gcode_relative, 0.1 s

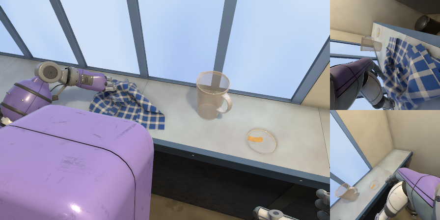R 351 -38 342, 1 75 -66, 93 -25 -27, 96, tips 15 -12 123, 21 106 124, 4 106 125, -13 107 122. L 226 625 83, 48 47 -74, -71 71 -1, 36, tips 15 -11 125, 15 -82 125, 6 -43 74, -10 -40 66. Camera 160 -31 677, 27 57 -78, 87 -48 -5

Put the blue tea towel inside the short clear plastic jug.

T2 G91 G1 X7.2 Y-16.7 Z-0.8 A0.0 B0.0 C0.0 S36.5
